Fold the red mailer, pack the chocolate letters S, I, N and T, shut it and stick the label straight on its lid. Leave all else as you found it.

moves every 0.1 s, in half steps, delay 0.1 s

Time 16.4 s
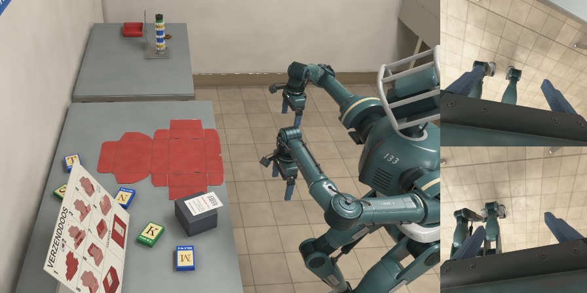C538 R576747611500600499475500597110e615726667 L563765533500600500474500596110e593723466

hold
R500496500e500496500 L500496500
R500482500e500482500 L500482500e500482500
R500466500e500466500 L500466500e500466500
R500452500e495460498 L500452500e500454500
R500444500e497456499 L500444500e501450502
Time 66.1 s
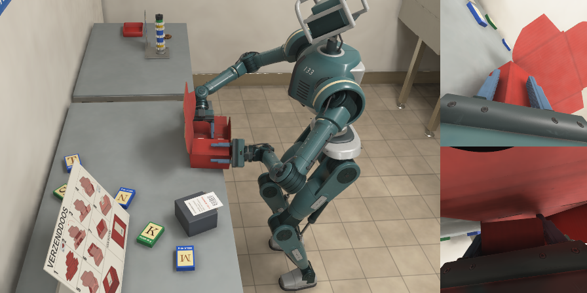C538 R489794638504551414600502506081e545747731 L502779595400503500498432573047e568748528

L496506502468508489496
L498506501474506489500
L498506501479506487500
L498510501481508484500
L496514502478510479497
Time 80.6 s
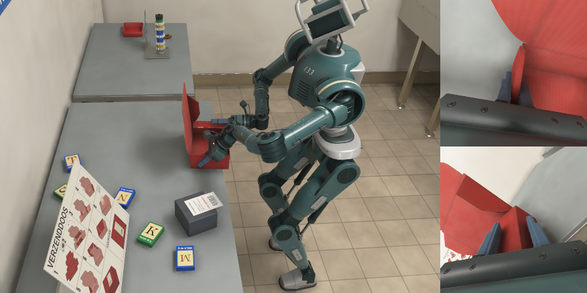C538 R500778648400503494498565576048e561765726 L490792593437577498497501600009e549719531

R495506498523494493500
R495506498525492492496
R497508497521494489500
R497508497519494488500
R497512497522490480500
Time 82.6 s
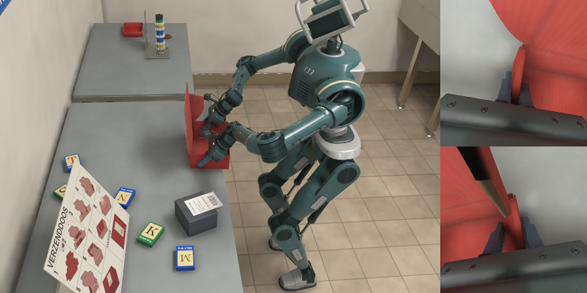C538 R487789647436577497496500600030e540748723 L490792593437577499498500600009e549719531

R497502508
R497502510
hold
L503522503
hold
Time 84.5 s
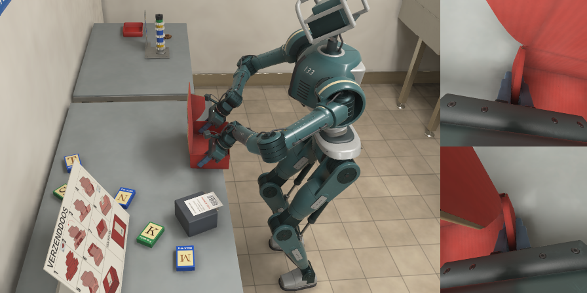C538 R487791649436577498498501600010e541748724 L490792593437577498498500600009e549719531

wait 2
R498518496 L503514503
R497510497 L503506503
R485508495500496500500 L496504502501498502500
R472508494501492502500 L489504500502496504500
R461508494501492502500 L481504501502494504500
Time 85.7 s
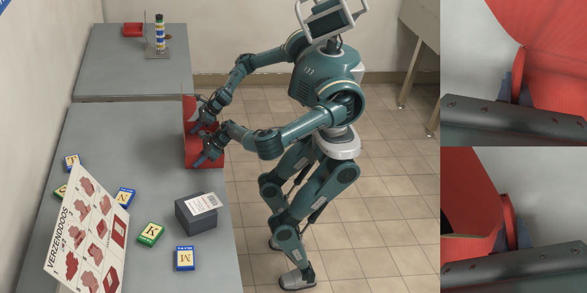C538 R477791648437577492488500599018e539746724 L485792592437578493489500599009e547719534

R497502499 L500512504500502504500
R497498499 L500516504
R504486500499500498500 L499518503
R514472503497500493500 L499522503
R528452506494502485500
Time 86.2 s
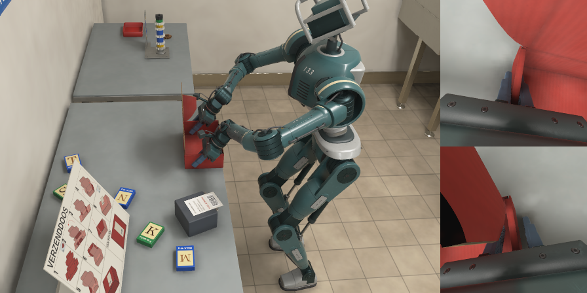C538 R477789648437578492488500599034e539745724 L484792593437578493490501599009e547719534

R536436509492502481466e495468524
R531440513490500480500
R521452524487498479500
R510466539479496474500
R500468552471496471500
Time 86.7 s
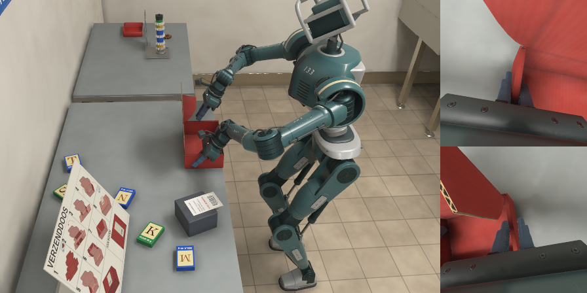C538 R485775652451586484488512599012e539738730 L484792593437578493490500599009e547719534

R488468550469494467500
R477462540469492467500
R464454523470490465500
R458452513472488464500
R460460497477488470500
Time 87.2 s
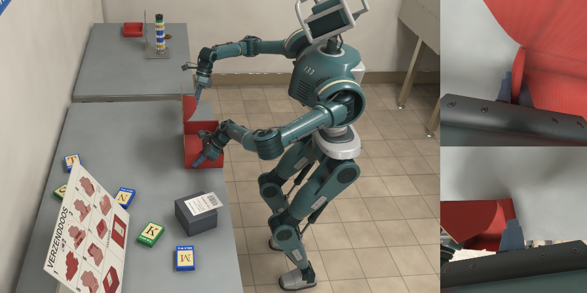C538 R480764663479588458490541591000e544732740 L484792593437578493490501599009e547719534

R466476486483490479500
R478492472488494487500
R491500463
R513504452500502504500
R527504446505508513500
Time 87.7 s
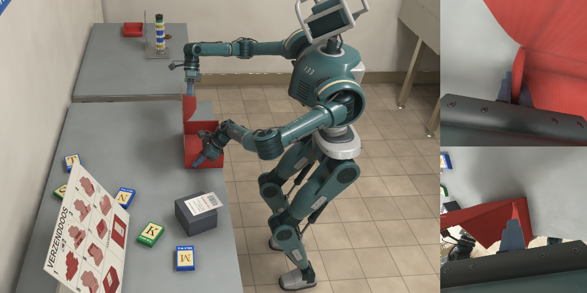C538 R474759657494585447491552585000e537731732 L484792593437578493490501599009e547719534

R528504441513512521500
R514500438522514528500
R491500437527512534500
R471500440528512536500e461484442
R455504449526510532500
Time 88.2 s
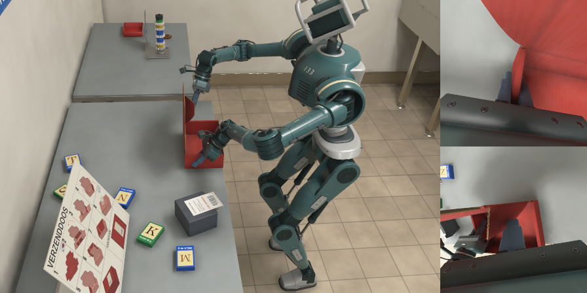C538 R478759642468587463489535593000e533731727 L484792593437577494490500599009e547719534

R447506459520508528500
R451508470513506521500
R462506481506504515500
R475504493
R490504497
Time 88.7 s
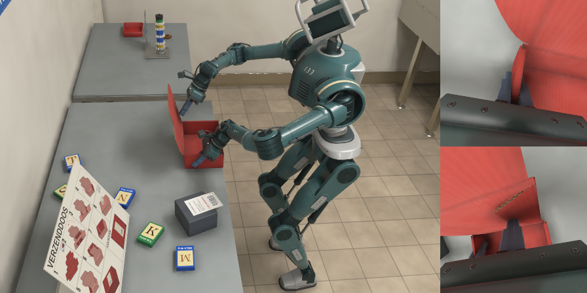C538 R468760633449583477490521597000e527729714 L484792593437577493490501599009e547719534

R508504503501500497500
R526504506502498495500
R551504514504498490500
R570506517505496487540
R567512511507494486540
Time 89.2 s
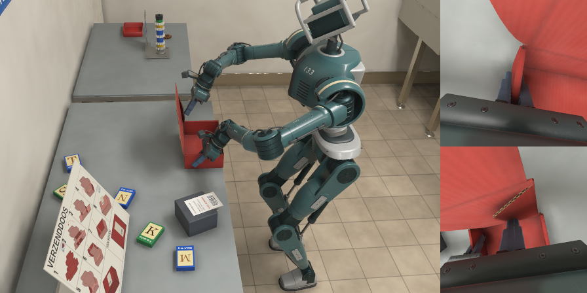C538 R475760635453586478489519598000e527729716 L484792593437577493490501599009e547719534

R553522502511492489540e502500504
R535538490514488492540e495500489
R520554479516484498540
R509574470520480501540
R503588466520478502500
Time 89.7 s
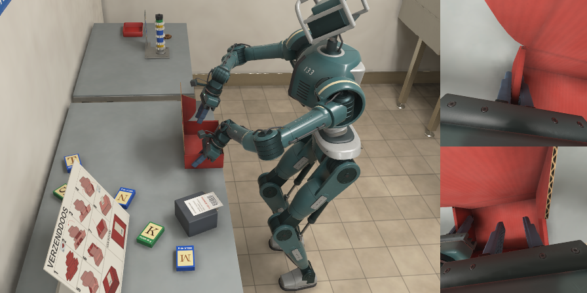C538 R486769633460590484480508598039e528730716 L484792593437577493490501599009e547719534

R496598474512480504500
R489598485503484507500
R486582493499490507500
R487562495499494503500e507518497
R487542495498496501500
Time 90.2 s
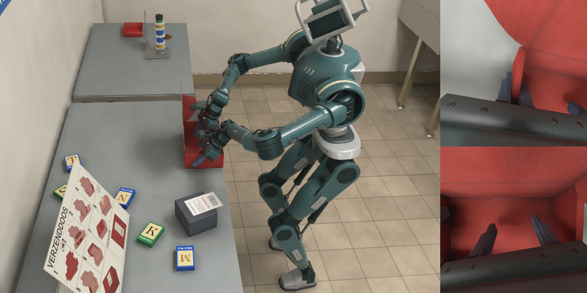C538 R485791628457589485466500594065e529739710 L484792593437577493490501599009e547719534

R488530496
R490518497
hold
R494518500 L501522502
hold
L501520502501500502525
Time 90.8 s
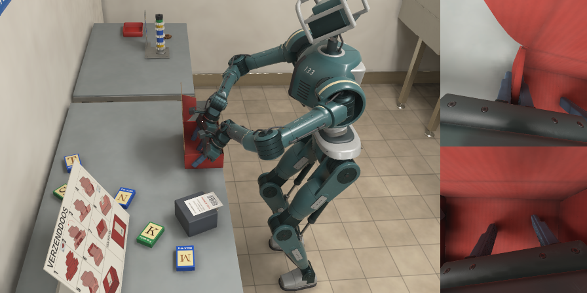C538 R484794627457589483465501594065e530740709 L484792593437577493490501599009e547719534

L501514502
L501506502
L500498500
L500490500
L503480501503500501500
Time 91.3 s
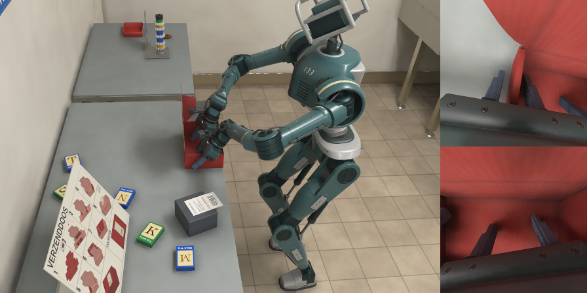C538 R483794627458589483465501593065e530740709 L485792593438578493490500599034e547719534

L506466500505500496500
L516448498508500488500e509458479
L521434494512500482466e515448472
L514436486517500482500e524454464
L505450474519502484500
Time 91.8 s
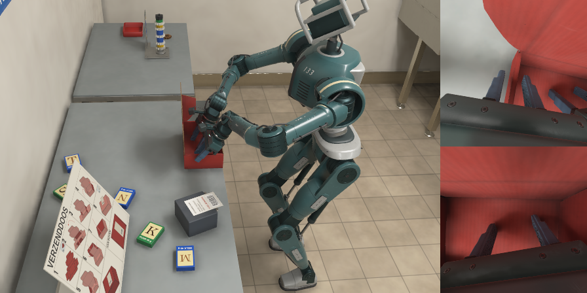C538 R483794627457589483465501594065e530740709 L488781592443582498490495599028e549712529

L494456455527504480500
L487456436534506477500
L475456433536506477500
L466460443532506478500
L447464459529510475500
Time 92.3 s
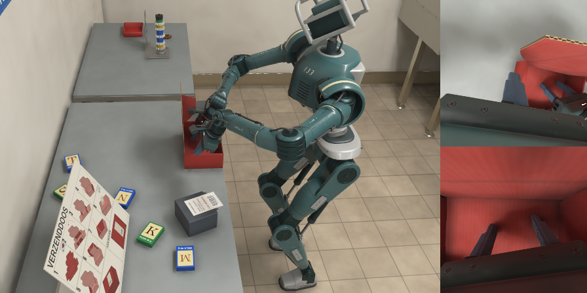C538 R483794627457589483465501594065e530741709 L487768580459589521490473596000e561706517

L434470471526512474500
L435476488523512478500
L447484498518510482500
L467492514512506487500
L485498526510504492500
